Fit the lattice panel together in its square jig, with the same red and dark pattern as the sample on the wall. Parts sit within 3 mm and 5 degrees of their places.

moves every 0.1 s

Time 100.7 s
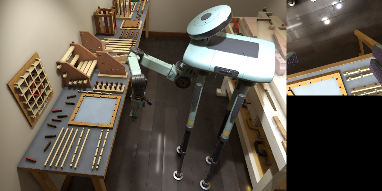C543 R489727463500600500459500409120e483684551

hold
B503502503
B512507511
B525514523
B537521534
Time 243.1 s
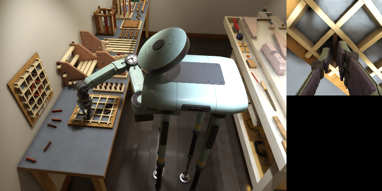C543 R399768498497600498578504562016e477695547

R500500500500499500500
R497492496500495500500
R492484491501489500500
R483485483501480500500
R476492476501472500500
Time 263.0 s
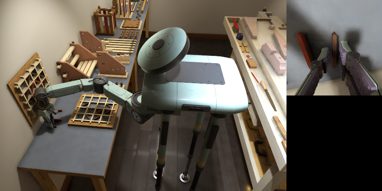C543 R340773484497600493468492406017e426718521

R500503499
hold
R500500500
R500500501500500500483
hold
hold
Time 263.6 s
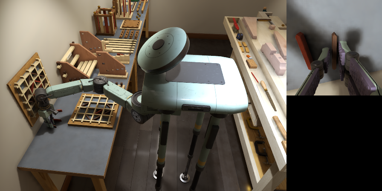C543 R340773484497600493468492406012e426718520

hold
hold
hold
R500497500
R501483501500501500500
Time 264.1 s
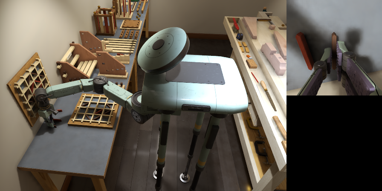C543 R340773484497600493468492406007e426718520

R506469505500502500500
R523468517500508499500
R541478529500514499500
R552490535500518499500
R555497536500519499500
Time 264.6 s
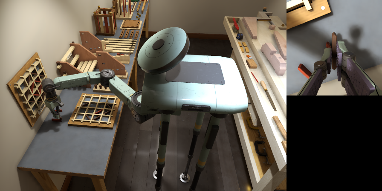C543 R354761494496600494452493412007e439712533

R557500536501520498500e554505537
R557501536501520498500e555505532
R553502534500519498500e553503526
R547503531500517499500
R533506522500512499500
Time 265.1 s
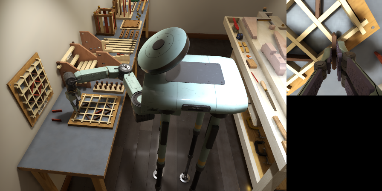C543 R381761511495600496426494433007e467714548

R520508513500507499500
R508507505500503499500
hold
hold
hold
R500501500
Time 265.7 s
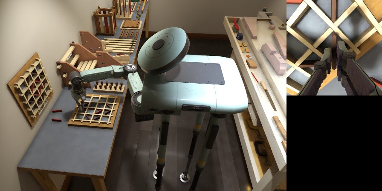C543 R386763515496600497422494438007e472715550

R500504500501500499500
R500506499502500498500
R500506499
R500506500
R500506500
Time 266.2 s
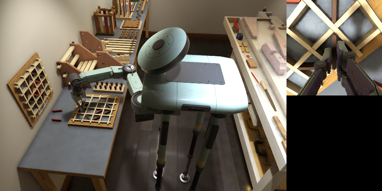C543 R386766514497600499422497438007e471715550

R500506500
R500506500
R500504500
R500502500
hold
hold
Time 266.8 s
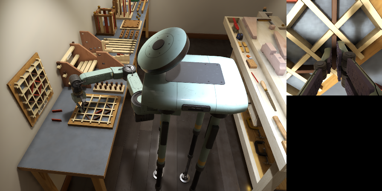C543 R386768514497600498422497438007e471716550

R500500500500500500510
hold
hold
hold
hold
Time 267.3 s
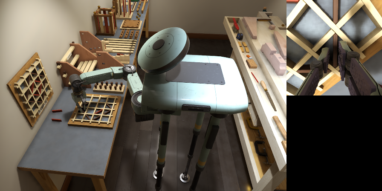C543 R386768515497600499422497438017e471716550

R494494497500498500500
R486485493500493500500
R470483487501484500500
R454489479501475499500
R443497474501470499500
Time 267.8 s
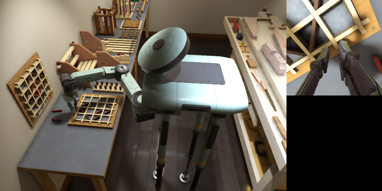C543 R372762508499600499441498419017e459713545

R439500472501468500500
R442501474501469500500
R447501476501471500500
R458505481501477501500
R474508488501486501500
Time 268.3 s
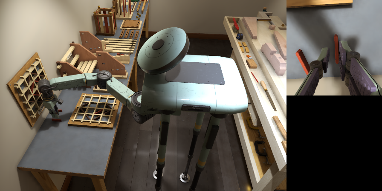C543 R346764496501600499485500401017e432713526

R488508496501494501500
hold
R499502500
hold
hold
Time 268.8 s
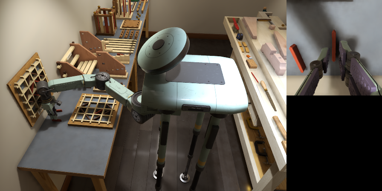C543 R344765496500600500488500401017e429714524

R500505501
R500513501
R500518500
R500517500
R500511500
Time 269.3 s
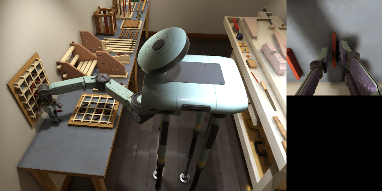C543 R344772496500600500488500401017e430716524

R500505500
hold
hold
R500500500500500500483
hold
hold
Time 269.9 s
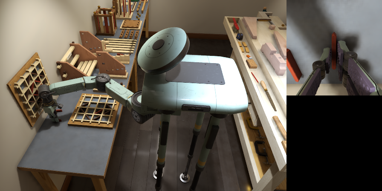C543 R344773496500600500488500401008e430717525

hold
hold
hold
hold
R500491500
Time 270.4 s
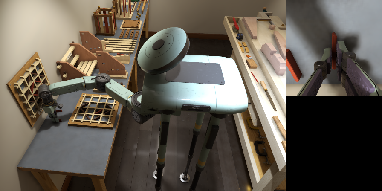C543 R344773496500600500488500401007e430717525

R500477500
R512469504500505500500
R531472510500512500500
R548482515500518500500
R556492517499522499500
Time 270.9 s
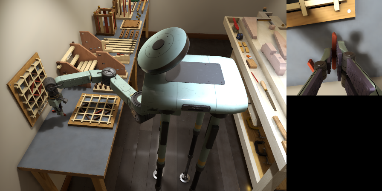C543 R358761500499600501471500404007e439711532

R558499517499523499500
R559501518499524499500e551503531
R558501518500523499500e550505526
R559501518500523499500e553503523
R556501516499521499500
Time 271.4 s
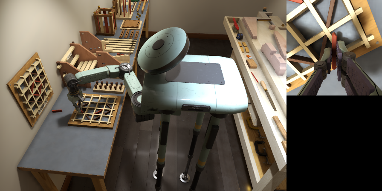C543 R384761508499600501438500421007e465712547

R551502515499520499500
R537504511499515498500
R523508507500509498500
R510508503500504499500
hold
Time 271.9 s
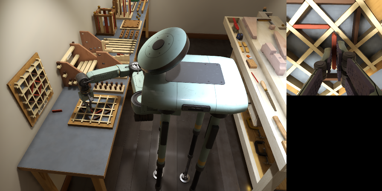C543 R401763513500600500422500437007e482713552

hold
R500500500
R500501500
R501504500499501501500
R501506500498501502500
R500506500
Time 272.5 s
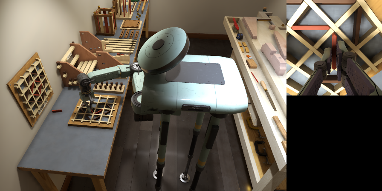C543 R401765513498600498422498438007e483714552

R500506500
R500506500
R500506500
R500506500
R500505500
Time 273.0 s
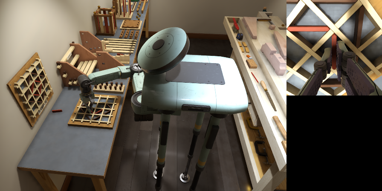C543 R401768513498600498422498438007e484716552

hold
hold
hold
R500500500500500500510
hold
hold
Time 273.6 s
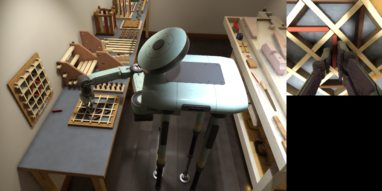C543 R401768513498600498422498438013e484717552

hold
hold
hold
R500494500
R502480500
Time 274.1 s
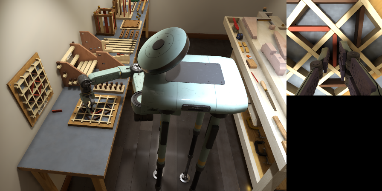C543 R401766513498600498422498438017e484716552

R507465499
R515457498501500499500
R518461498e513467496
R515472499501500498500e512467495
R509483499e507478496
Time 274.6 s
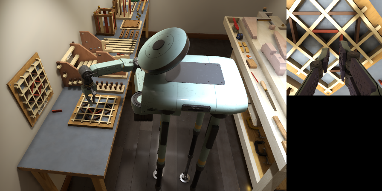C543 R408748512500600500422500438017e489703551

R503493499
hold
hold
hold
B500498500
B499494500
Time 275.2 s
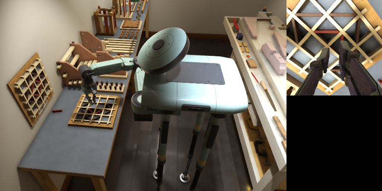C543 R408747512500600500422500438017e489701551

B498489500
B497484500
B497480500
B496476500
B496472500
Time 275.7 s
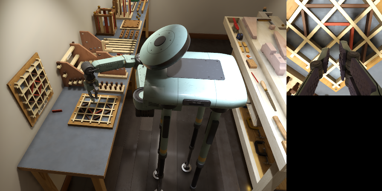C543 R411748522500600500422500438017e491701559

B495468500
B494465500
B493462500
R501500501 B494460500
B493457500
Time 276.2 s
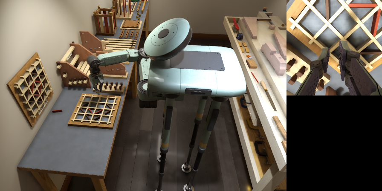C543 R416747541500600500422500438017e496701577

B493456500
B492455500
B493454500
B493454500
B493454500
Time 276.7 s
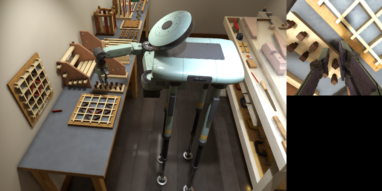C543 R423748564500600500422500438017e503701600

B493455500
B493456500
R500500500 B493458500
B493460500
B494463501
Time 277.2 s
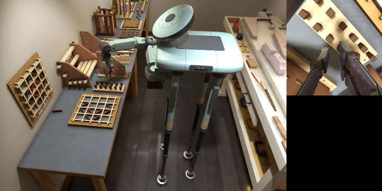C543 R428748583500600500422500438017e509701621

B495467501
B495470500
B496474499
B496477500
B497482500
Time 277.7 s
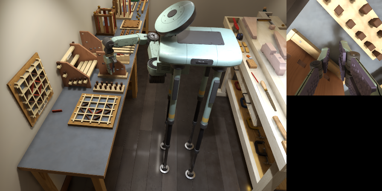C543 R432748599500600500422500438017e513701636

B498486500
B499491500
B499495500
hold
hold
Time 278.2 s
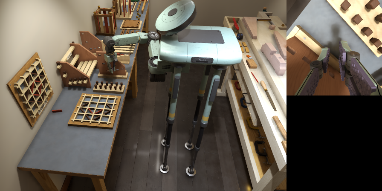C543 R433747602500600500422500438017e514701640

hold
hold
hold
R500483500
R500465500
R500448500
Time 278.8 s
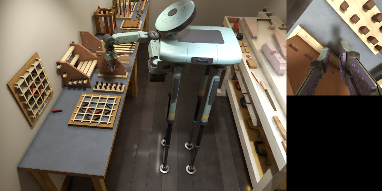C543 R433741602500600500422500438017e514698640

R501441504500502500500
R506447518500508500500
R513459534500514500500
R519480550500521500500
R521499558500524499500e534500500
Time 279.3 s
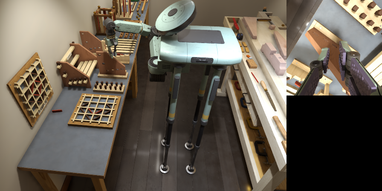C543 R438718614499600500412499453017e520688637

R521513562500525499500
R520517562500525500500
R519520559501524500500
R518523560501523500500
R515526558501521500500e516501498
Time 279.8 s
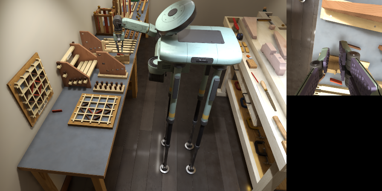C543 R448727645500600499400500494017e534694637

R513528558501520500500e511496497
R512530557501519500500e505502500
R511532557501518500500
R509535557501517500500
R507535556501517500500
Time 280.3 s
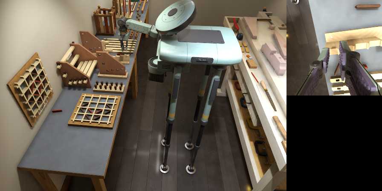C543 R454740671500600499403501524017e536697638

R507537556501517500500
R506536553501516500500
R506535550501515500500
R505532542501512500500
R503527528502508500500
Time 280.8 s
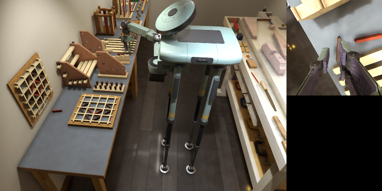C543 R458760700500600498415501553017e526707642

R500520514502504500500
R499512505
hold
hold
hold
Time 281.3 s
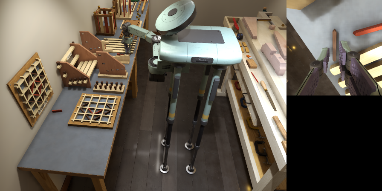C543 R459766704500600500417501556017e524710642

hold
R499508500
R499516500
R500519499
R500515499
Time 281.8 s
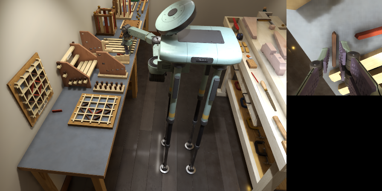C543 R458771704500600500417500556017e525712642

R500508500
hold
hold
hold
R500500500500500501483
hold
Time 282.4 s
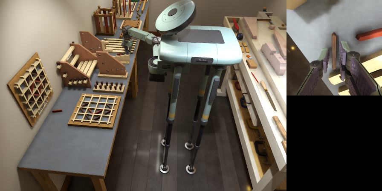C543 R458773704500600500417500556016e525713643

hold
hold
hold
hold
R500491500
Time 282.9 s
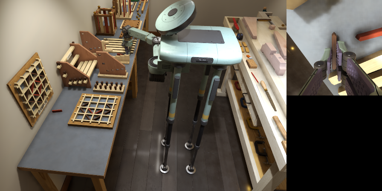C543 R458773704500600500417500556007e525713643

R500475500
R500458494500499500500
R499448484500498500500
R497449470500497499500
R496458455499496499500
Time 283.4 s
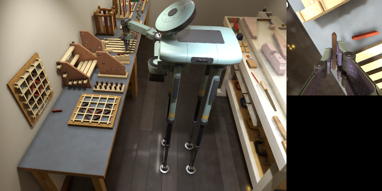C543 R457750695500600501415499553007e528703641

R495467445499495500500
R495471440499494500500
R494472440499494500500
R493472440499494500500
R494472439498494500500
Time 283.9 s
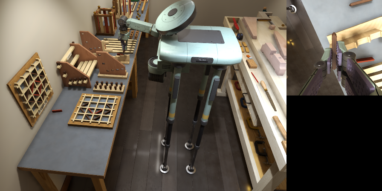C543 R454735665500600501410499544007e538693636

R494473439498494500500
R493476438499493500500
R491480436499492499500
R489486437499491499500e491495500
R487491435499489500500
